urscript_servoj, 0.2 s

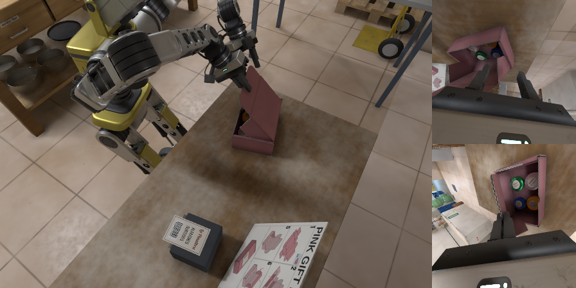R joints 135 13 -118 114 -96 63 10, 456 -14 217, 63 1 -78, -78 -1 -63, 2. L joints 129 50 -123 126 -96 50 49, 441 131 174, 47 -28 -84, 50 86 0, 60. Torso joints 382. Base. Camera 552 -661 846, -17 54 -82, 96 27 -2
servoj([2.3556, 0.2283, -2.0536, 1.9849, -1.6670, 1.1024, 0.1769]) # right
rq_move(250) # right
servoj([2.2464, 0.8704, -2.1384, 2.2053, -1.6747, 0.8807, 0.8476]) # left
rq_move(116) # left
set_torso([0.382])
set_base([0.000, 0.000, 0.0000])

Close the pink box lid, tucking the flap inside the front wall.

servoj([2.3537, 0.2273, -2.0538, 1.9818, -1.6635, 1.1025, 0.1725]) # right
rq_move(255) # right
servoj([2.2294, 0.9038, -2.0900, 2.1049, -1.3865, 0.9258, 0.4037]) # left
rq_move(24) # left
set_base([0.000, 0.000, -0.0001])
